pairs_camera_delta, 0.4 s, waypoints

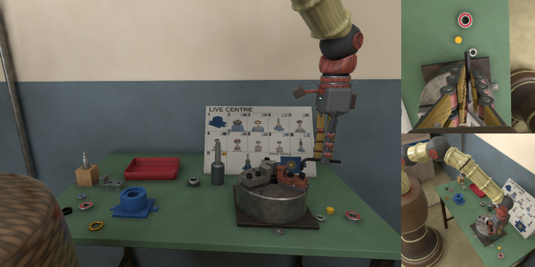R 320 59 620, 2 96 29, -17 28 -94, 6. Base. Camera 1168, -1 -96 -28

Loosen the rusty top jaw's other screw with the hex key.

position x=-11 y=-12 z=+35 rotation rx=-0.5 ry=-34.2 rz=-11.1 grip=-6 | base forward=+0 left=+0 turn_left=+0.0
